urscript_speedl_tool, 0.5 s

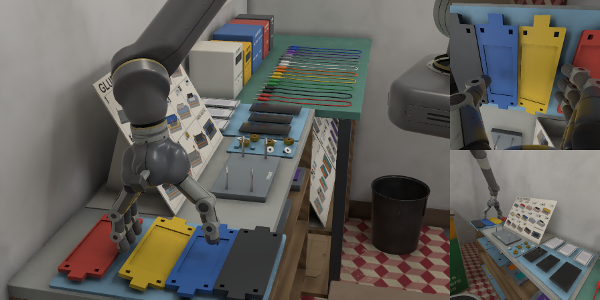R -102 560 948, 12 99 -3, -96 13 24, 128, tips 0 -77 176, 30 75 178, 0 75 178, -30 75 178. Base. Camera 616, 0 39 92, 100 1 0

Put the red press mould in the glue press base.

speedl(in_tool([-0.003, 0.171, -0.022, -0.18, 0.00, 0.00]), a=5)
rq_move(99)
set_thumb([0.000, 0.019, 0.001])
set_index([0.000, -0.030, 0.000])
set_middle([0.000, -0.036, 0.000])
set_ring([0.000, -0.035, 0.000])
set_base([0.000, 0.000, 0.000])
